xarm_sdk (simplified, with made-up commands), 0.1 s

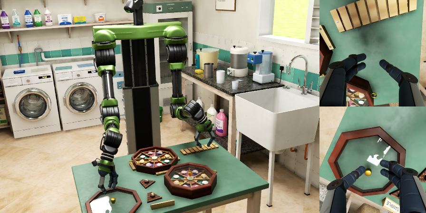R 723 -264 893, -1 0 -100, -79 61 1, 34, tips 0 -26 145, 12 25 146, -12 25 146. L 438 296 917, 0 -1 -100, 17 99 -1, 30, tips 0 24 145, 12 -23 146, -12 -23 146. Base. Camera 2063 -218 1747, -93 15 -33, 17 98 -4
right.set_servo_cartesian([723.4, -263.8, 893.5, 179.3, -0.3, -127.6])
right.set_gripper_position(228)
right.move_thumb(0.0, -26.0, 145.4)
right.move_index(11.5, 24.9, 146.4)
right.move_middle(-11.5, 25.0, 146.5)
left.set_servo_cartesian([438.3, 295.7, 917.0, -179.6, 0.0, 170.5])
left.set_gripper_position(204)
left.move_thumb(0.0, 24.2, 145.0)
left.move_index(11.5, -23.3, 146.4)
left.move_middle(-11.5, -23.0, 146.3)
base.move(0.0, 0.0, 0.0)

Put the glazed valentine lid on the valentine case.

right.set_servo_cartesian([760.2, -256.5, 885.3, 179.8, -0.1, -124.9])
right.move_thumb(0.0, -25.7, 145.3)
right.move_index(11.5, 24.7, 146.4)
right.move_middle(-11.5, 25.1, 146.4)
left.set_servo_cartesian([433.1, 328.2, 920.4, -179.9, 0.0, 172.0])
left.move_thumb(0.0, 23.8, 145.0)
left.move_index(11.5, -22.9, 146.3)
left.move_middle(-11.5, -22.8, 146.2)
